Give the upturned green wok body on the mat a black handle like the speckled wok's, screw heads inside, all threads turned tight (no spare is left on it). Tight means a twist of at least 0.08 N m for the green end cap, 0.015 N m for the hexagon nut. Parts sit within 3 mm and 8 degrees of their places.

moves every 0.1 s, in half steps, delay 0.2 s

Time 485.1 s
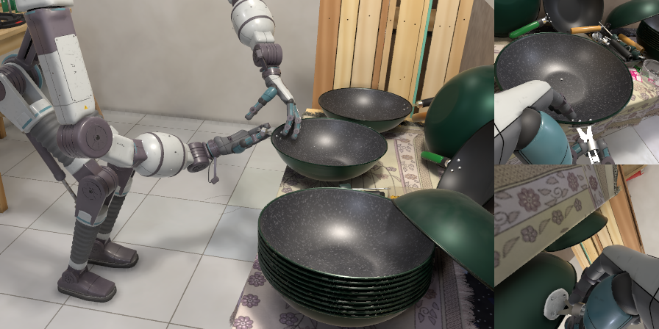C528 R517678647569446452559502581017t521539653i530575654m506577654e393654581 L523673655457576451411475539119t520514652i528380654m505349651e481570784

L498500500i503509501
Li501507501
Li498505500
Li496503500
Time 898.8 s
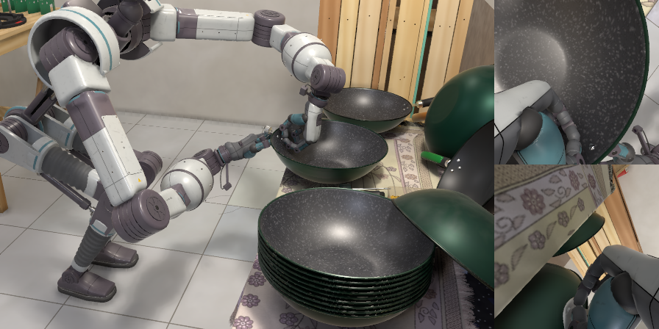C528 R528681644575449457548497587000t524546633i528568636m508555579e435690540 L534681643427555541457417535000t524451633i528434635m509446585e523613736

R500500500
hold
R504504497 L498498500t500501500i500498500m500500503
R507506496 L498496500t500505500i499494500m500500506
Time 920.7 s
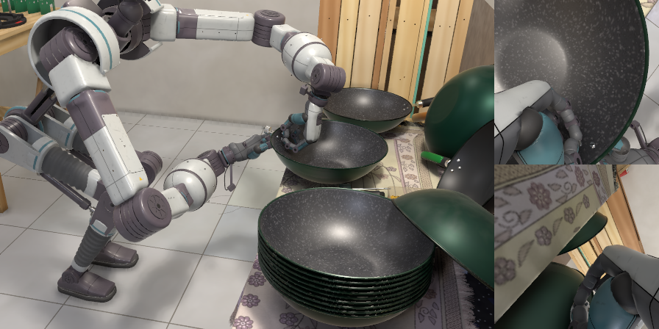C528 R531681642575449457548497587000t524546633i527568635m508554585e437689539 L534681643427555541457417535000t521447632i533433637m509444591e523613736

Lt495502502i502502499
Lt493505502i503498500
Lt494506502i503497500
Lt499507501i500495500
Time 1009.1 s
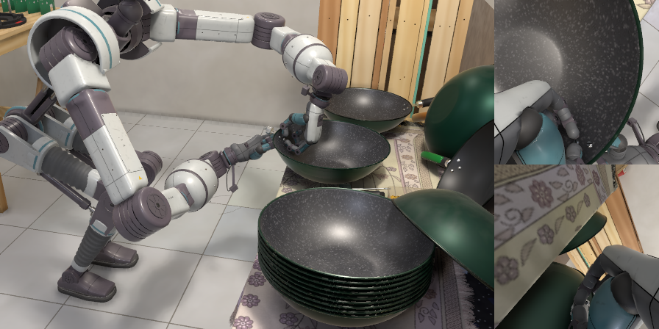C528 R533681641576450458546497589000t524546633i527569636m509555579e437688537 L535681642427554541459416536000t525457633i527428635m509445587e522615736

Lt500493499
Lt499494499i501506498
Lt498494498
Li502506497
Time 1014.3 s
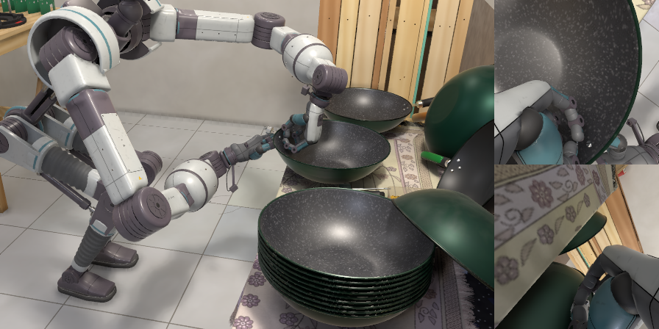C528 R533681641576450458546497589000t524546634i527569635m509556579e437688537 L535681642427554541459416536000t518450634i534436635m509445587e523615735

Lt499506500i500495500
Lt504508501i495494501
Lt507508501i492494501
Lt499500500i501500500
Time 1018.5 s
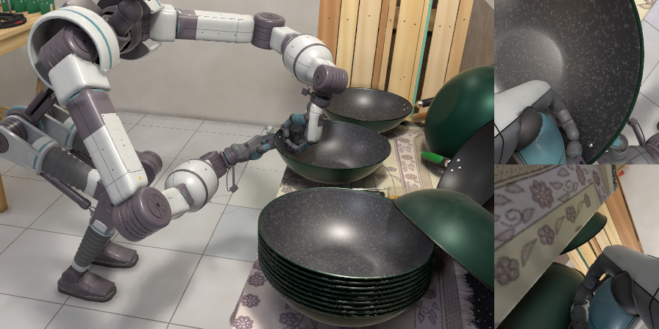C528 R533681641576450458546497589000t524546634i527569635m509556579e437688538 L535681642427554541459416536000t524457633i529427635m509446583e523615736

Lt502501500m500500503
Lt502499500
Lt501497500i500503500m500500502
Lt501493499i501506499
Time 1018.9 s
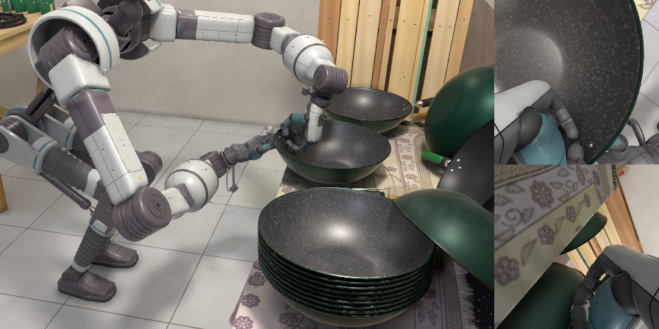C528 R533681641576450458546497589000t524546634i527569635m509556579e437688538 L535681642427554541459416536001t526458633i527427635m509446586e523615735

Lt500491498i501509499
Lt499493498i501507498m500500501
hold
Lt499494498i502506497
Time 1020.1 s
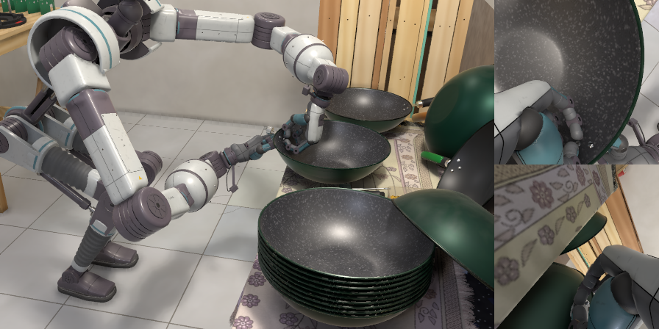C528 R533681641576450458546497589000t524547633i527569636m509556579e437688538 L536681642427554541459416536000t518451633i535433636m509446589e523615735

Lt495501500i503499499
Lt499504500i501496499
Lt505508501i495494500
Lt510508501i490494500
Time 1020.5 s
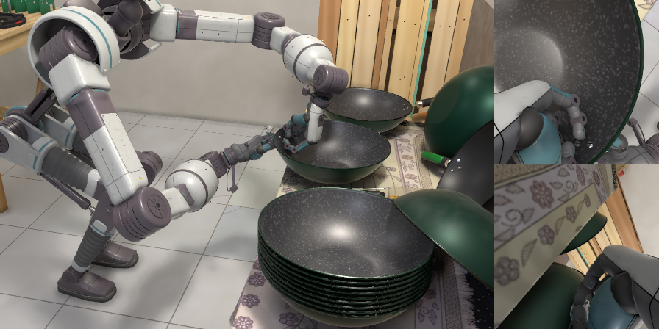C528 R533681641576450458546497589000t524547633i527569636m509556579e437688538 L535681642427554541459416536000t514451632i537431635m509446589e523615735

Lt511507501i490496501
Lt507502501i494500500
Lt504496499i499505499
Lt502492498i501508498
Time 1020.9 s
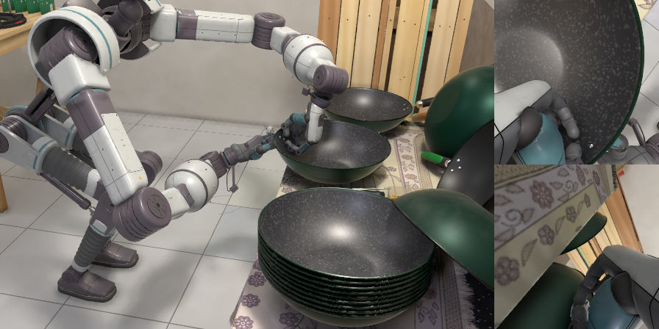C528 R533681641576450458546497589000t524547633i527569636m509556579e437688538 L535681642427554541459416536000t525457633i527427635m509446589e523615735

Lt500492498i501508498
hold
Lt498494498
Lt498494498i502506498
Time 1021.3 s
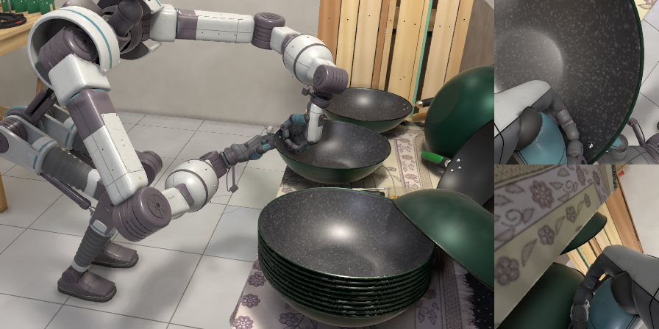C528 R533681641576450458546497589000t524547633i527569636m509556579e437688538 L535681642427554541459416536000t526454633i527431635m509446589e523615735

Lt497493498i503506498
Lt497493498i504507498
Lt497492498
Lt497492498i502508497
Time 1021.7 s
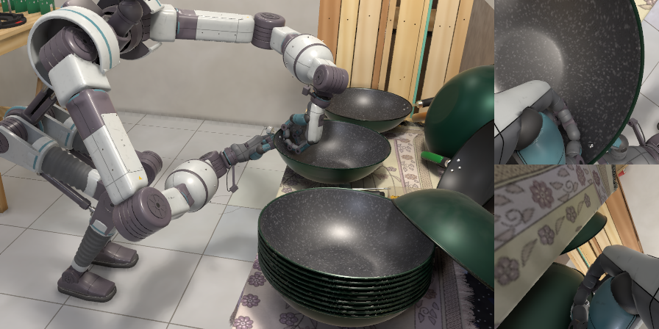C528 R533681641576450458546497589000t524547633i527569636m509556579e437688538 L536681642427554541459416536000t522452633i531431636m509446589e523615735

Lt498491497i501508496
Lt496497499i502504498
Lt496499499i503502499
Lt495501499i503499499
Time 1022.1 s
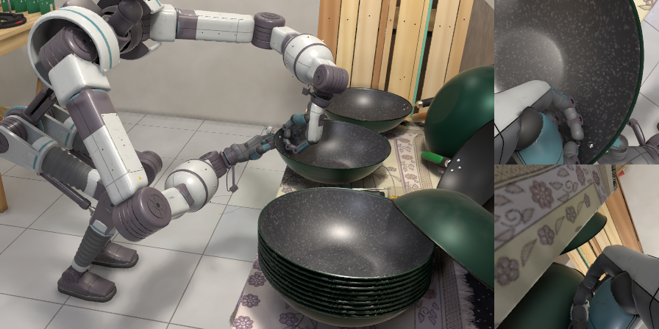C528 R533681641576450458546497589000t524547633i527569636m509556579e437688538 L536681642427554541459416536000t516450633i535433636m509446589e523615735

Lt498503500i502497500
Lt502507501i497494500
Lt508508501i492494500
Lt511507501i490495500
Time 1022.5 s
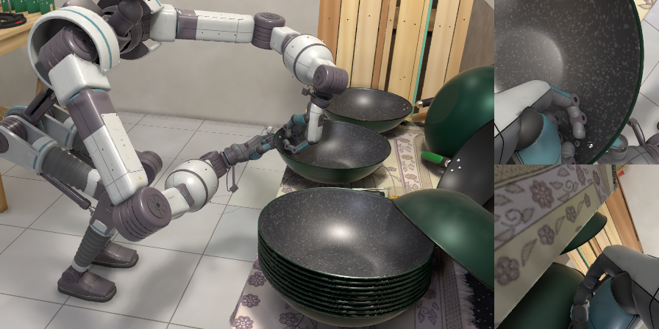C528 R533681641576450458546497589000t524547633i527569636m509556579e437688538 L535681642427554541459416536000t514451632i537431635m509446589e523615735

Lt509504501i493499500
Lt506499500i497503499
Lt502494499i500507499
Lt501492498i501508498
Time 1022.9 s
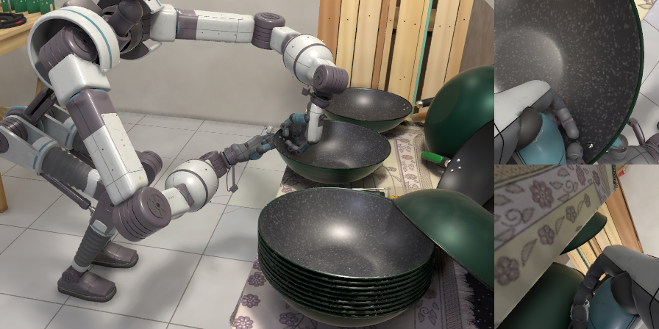C528 R533681641576450458546497589000t524547633i527569636m509556579e437688538 L535681642427554541459416536000t526456633i527429635m509446589e523615735

Lt499494499
hold
Lt498494498i502506498
Lt497494498
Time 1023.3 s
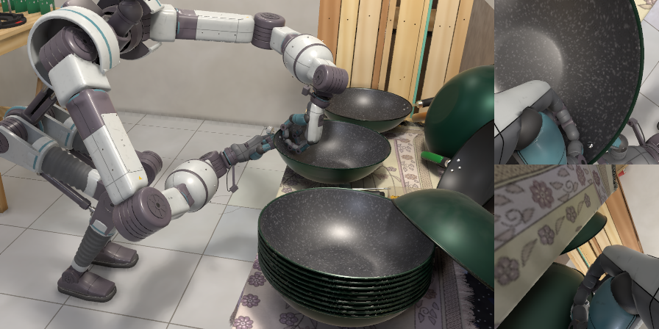C528 R533681641576450458546497589000t524547633i527569636m509556579e437688538 L535681642427554541459416536000t526453633i527431635m509446589e523615735

Lt496493497i503507497
Lt497492497i503507497
Lt498492498i503508497
Lt498491498
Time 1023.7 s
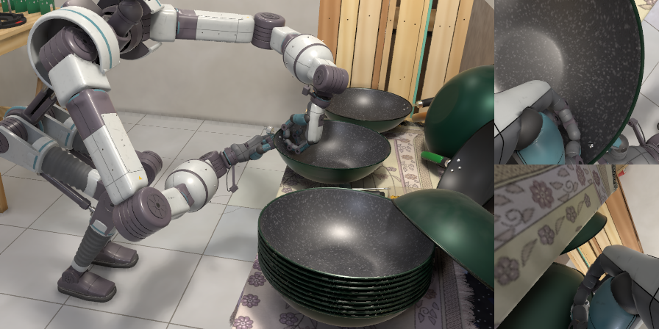C528 R533681641576450458546497589000t524547633i527569636m509556579e437688538 L536681642427554541459416536000t521452633i531431636m509446589e523615735

Li500508497
Lt496498499i502503499
Lt495501499i503500499
Li503498499
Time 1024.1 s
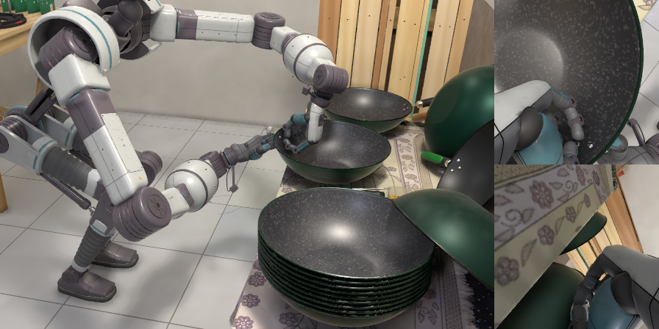C528 R533681642576450459546497589000t524547633i527569636m509556579e437688538 L535681642427554541459416536000t516449633i536434636m509446589e523615735

Lt500505500i500495499
Lt506508501i495494500
Lt510508501i490494500
Lt510505501i491497500
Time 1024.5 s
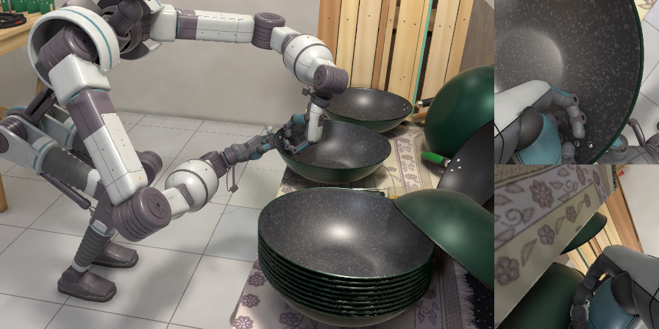C528 R533681641576450458546497589000t524547633i527569636m509556579e437688538 L535681642427554541459416536000t518454632i534429635m509446589e523615735

Lt507501500i495501499
Lt504495499i499506499
Lt502492499i501508499
Lt500493499i501507499
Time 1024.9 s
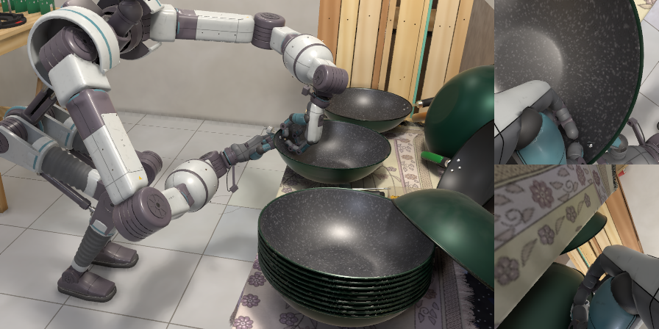C528 R533681641576450458546497589000t524547633i527569636m509556579e437688538 L535681642427554541459416536000t526456632i527429634m509446589e523615735

Lt499494498
Lt498494498i501506497
Lt497494498i502506497
Lt497493498i503507497
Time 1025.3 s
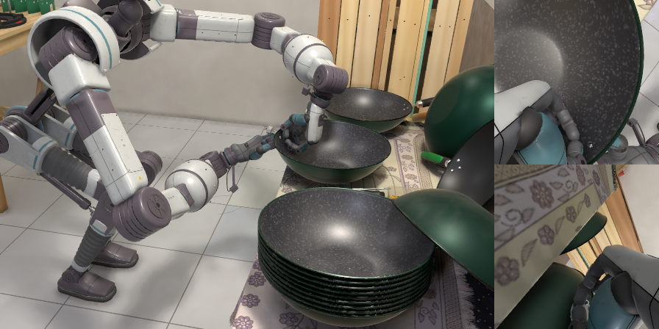C528 R533681641576450458546497589000t524547633i527569636m509556579e437688538 L535681642427554541459416536000t525453633i528430636m509446589e523615735

Lt496493497i503507497
Lt497492497i503508497
Lt498492498i502508497
Lt499491498i501508497
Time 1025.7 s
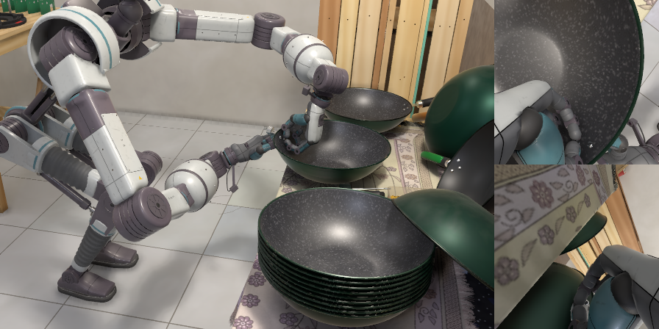C528 R533681641576450458546497589000t524547633i527569636m509556579e437688538 L535681642427554541459416536000t520452633i532431636m509446589e523615735

Lt497497500i501503499
Lt495500499i503500499
Lt495502500i503497500
Lt498504500i502496500
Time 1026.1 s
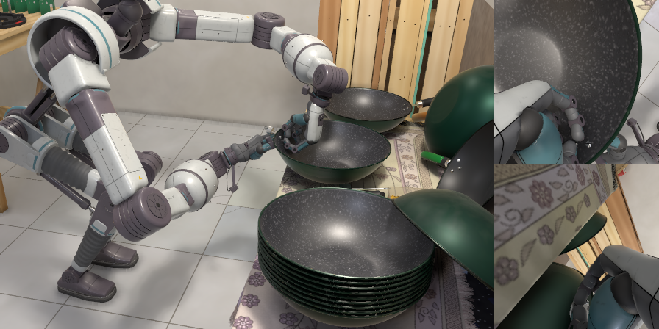C528 R533681642576449458546497589000t524547633i527569636m509556579e437688538 L535681642427554541459416536000t516449633i535435635m509446589e523615735

Lt503507500i496494500
Lt509508501i492494500
Lt511507501i490495500
Lt508503501i493499500
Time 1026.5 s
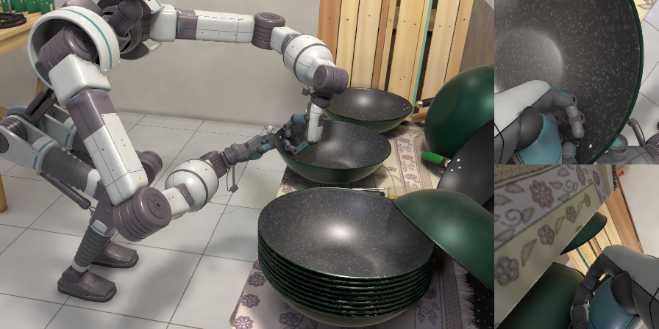C528 R533681641576449458546497589000t524547633i527569636m509556579e437688538 L535681642427554541459416536000t518454632i533428635m509446589e523615735

Lt504498500i497504499
Lt502493498i501507499
Lt501492498i501508499
Lt499494499i501506499
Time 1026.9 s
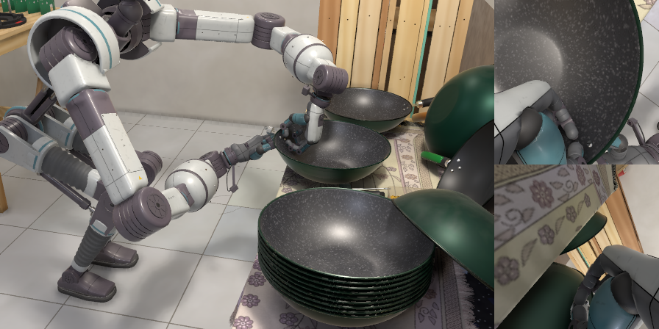C528 R533681641576449458546497589000t524547633i527569636m509556579e437688538 L535681642427554541459416536000t526454632i527430634m509446589e523615735

Li501506498
Lt497494498i502506497
Lt497494498i503507497
Lt496493497i503507497
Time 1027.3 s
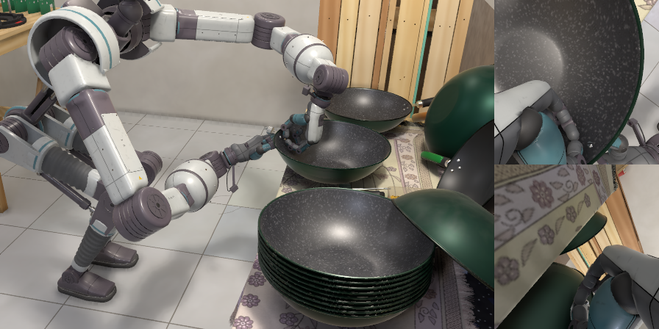C528 R533681641576450458546497589000t524547633i527569636m509556579e437688538 L536681642427554541459416536000t524453633i528430636m509446589e523615735

Lt497492498i503508497
Lt498492498i502508497
Lt499492498i501509497
Lt499492497
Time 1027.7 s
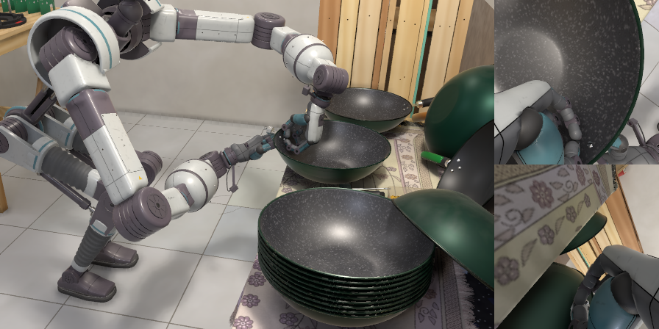C528 R533681641576450458546497589000t524547633i527569636m509556579e437688538 L536681642427554541459416536000t520452634i533431636m509446589e523615735

Lt496499499i503502499
Lt494500499i503499499
Lt496502499
Lt501505500i499495500
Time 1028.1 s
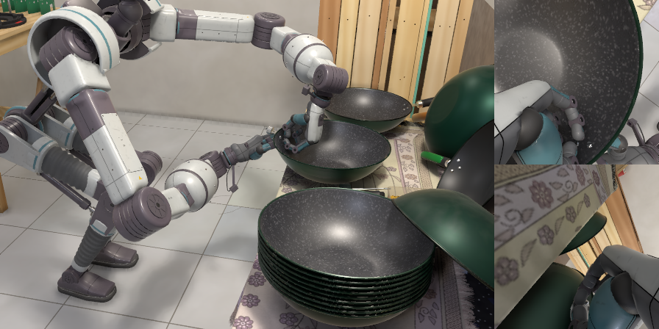C528 R533681641576450458546497589000t524547633i527569636m509556579e437688538 L535681642427554541459416536000t515450632i537433635m509446589e523615735

Lt507508501i494494500
Lt511508501i490494500
Lt510505501i492497500
Lt506500500i496502499
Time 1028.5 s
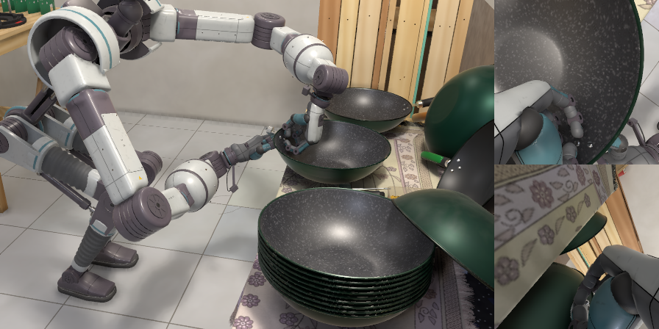C528 R533681641576450458546497589000t524547633i527569636m509556579e437688538 L536681642427554541459416536000t520455632i532427635m509446589e523615735

Lt502494499i499506499
Lt501491498i501508498
Lt499493499
Li501506498
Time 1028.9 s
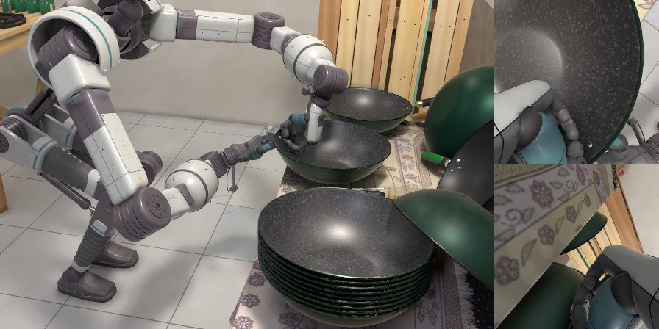C528 R533681641576450458546497589000t524547633i527569636m509556579e437688538 L535681642427554541459416536000t526454632i527430635m509446589e523615735

Lt498494498i501506498
Lt497494498i502507497
Lt497493498i503507497
Lt497493498i504508497
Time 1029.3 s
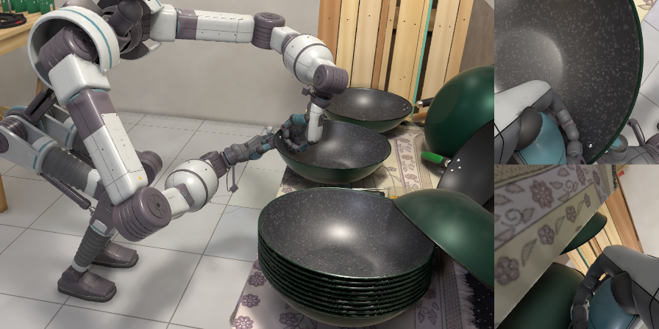C528 R533681641576450458546497589000t524547633i527569636m509556579e437688538 L535681642427554541459416536000t524453633i528430636m509446589e523615735

Lt497492498
Lt498492498i502509497
Rt502505498i501493497
Lt497498499i502503499
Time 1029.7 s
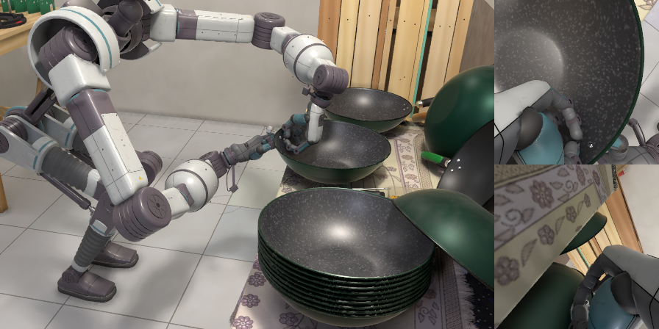C528 R533681641576450459546497589000t524547633i527569636m509556579e437688538 L536681642427554541459416536000t518451634i534432636m509446589e523615735

Lt496500499i503500499
Lt496501499i503499499
Lt499504500i501496500
Lt504507501i495494500
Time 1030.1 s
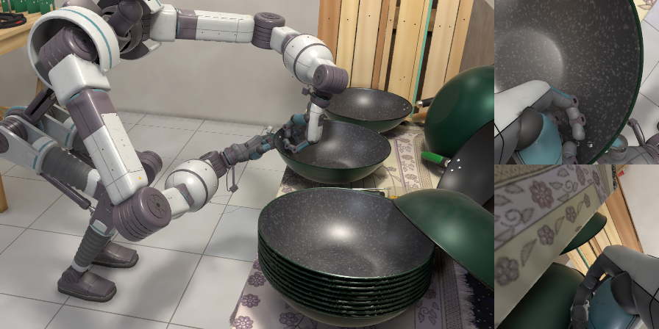C528 R533681642576450458546497589000t524546634i527568636m509556579e437688538 L535681642427554541459416536000t514450632i538433635m509446589e523615735

Lt509508501i490494500
Lt511507501i490495500
Lt508503500i494500499
Lt504497500i498505499
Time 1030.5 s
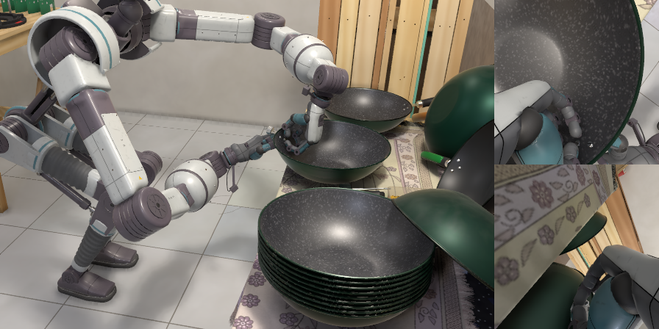C528 R533681642576450458546497589000t524546634i527568636m509556579e437688538 L536681642427554541459416536000t522456632i529427635m509446589e523615735

Lt502492499i501508499
Lt499492499i501508499
hold
Lt498495498i501506497
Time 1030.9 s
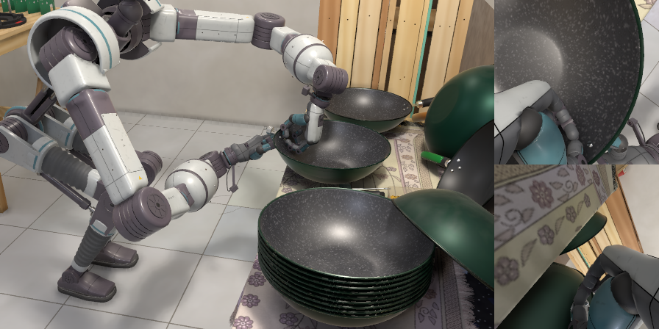C528 R533681641576450458546497589000t524546634i527568636m509556579e437688538 L536681642427554541459416536000t526453633i527430636m509446589e523615735

Lt498494498i502506497
Lt497494498i503507497
Lt497493497i504507497
Lt497492498i503508497
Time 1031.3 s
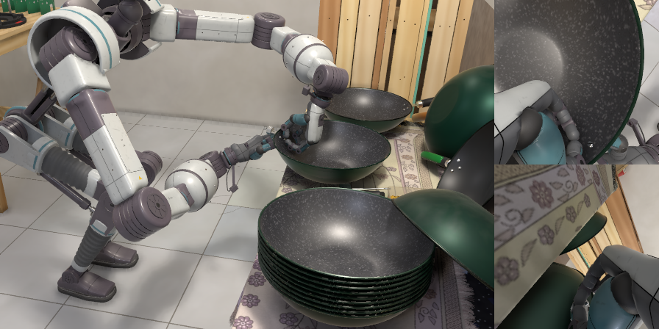C528 R533681641576450458546497589000t524546634i527568636m509556579e437688538 L536681642427554541459416536000t523453633i528430636m509446589e523615735

Li502508497
Lt498492498i501509497
R502500500 Lt496497499i502504499
Lt495499499i503502498
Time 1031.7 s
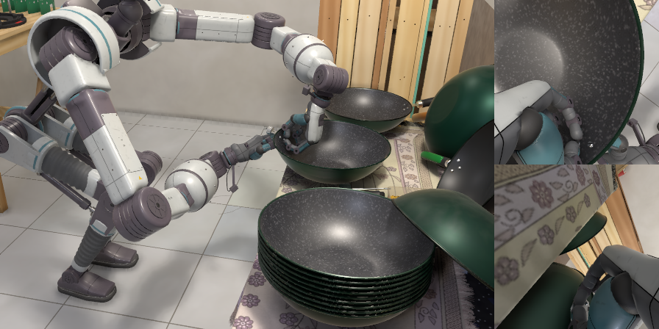C528 R533681642576450458546497589000t524546634i527568636m509556579e437688538 L536681642427554541459416536000t519451634i535433637m509446589e523615735

Lt494501499i503499499
Lt497503500i502497500
Lt502506500i498494500
Lt508508501i492494500
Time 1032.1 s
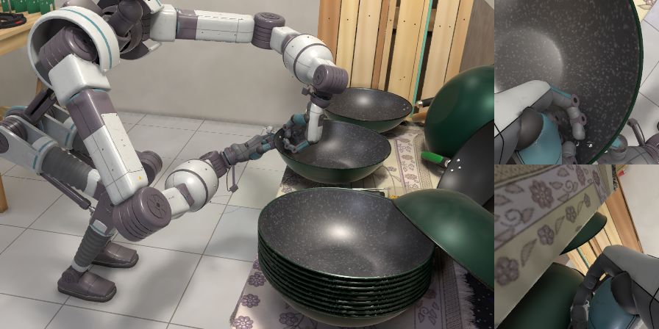C528 R533681642576450458546497589000t524546634i527568636m509556579e437688538 L535681642427554541459416536000t514450632i538433635m509446589e523615735

Lt511507501i490495500
Lt509504501i492498500
Lt506499500i497503499
Lt502494499i500506499
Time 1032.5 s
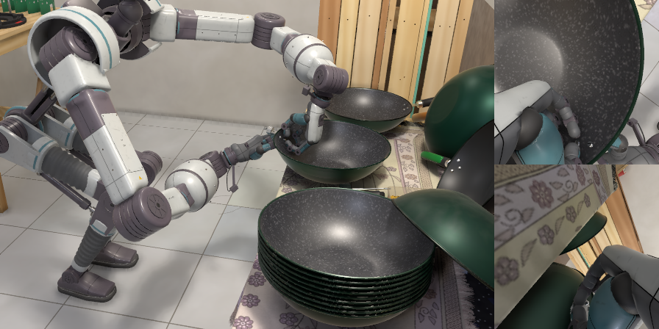C528 R533681642576450458546497589000t524546634i527568636m509556579e437688538 L535681642427554541459416536000t524457633i528427635m509446589e523615735

Lt501492498i501508498
Lt499494499
Lt498495499i501506498
Li502506498
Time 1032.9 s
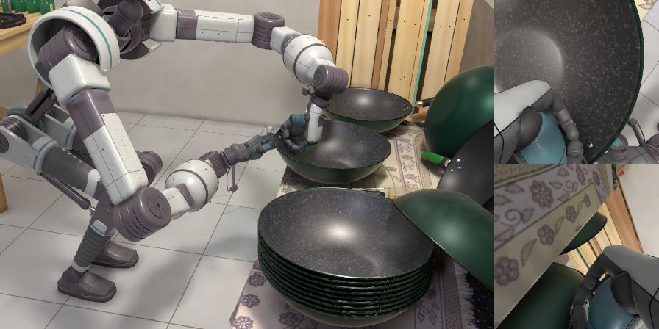C528 R533681642576450458546497589000t524546634i527568636m509556579e437688538 L535681642427554541459416536000t526453633i527430635m509446589e523615735

Lt497494498i503507498
Lt497493498
Lt497492498i503508497
Lt497495499
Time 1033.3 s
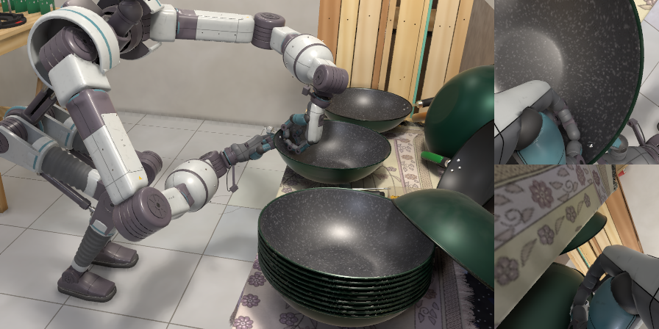C528 R533681642576450458546497589000t524546634i527568636m509556579e437688538 L536681642427554541459416536000t523450632i530432636m509446589e523615735

Li502507498
Lt498497500
Lt495503502i503501500
Lt493506502i504497500
